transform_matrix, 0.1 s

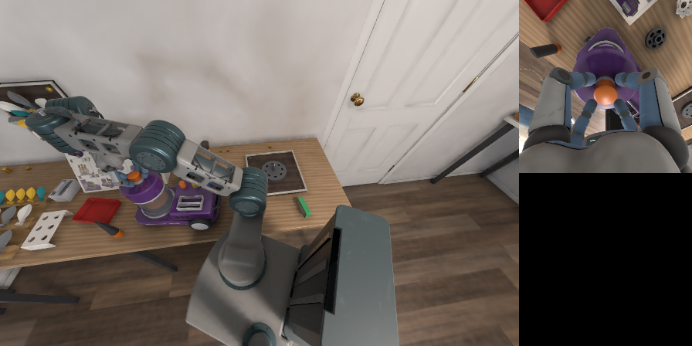R 542 -103 276, 0 0 -100, -90 -45 0, 53, tips 0 -36 157, 36 0 158, 0 36 157, -37 0 157. Base. Head -69 52. Camera -33 93 786, 22 -57 -79, -93 -36 0
matrix: 0.446 -0.895 0.001 0.542 -0.895 -0.446 0.000 -0.103 0.001 -0.001 -1.000 0.276; gripper: 0.053; thumb: 0.000 -0.036 0.157; index: 0.036 0.000 0.158; middle: 0.000 0.036 0.157; ring: -0.037 0.000 0.157
base: 0.000 0.000 0.000
head: -1.204 0.907

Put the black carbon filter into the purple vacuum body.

matrix: 0.446 -0.895 0.001 0.542 -0.895 -0.446 0.000 -0.103 0.001 0.000 -1.000 0.278; thumb: 0.000 -0.037 0.157; index: 0.037 0.000 0.158; ring: -0.036 0.000 0.157
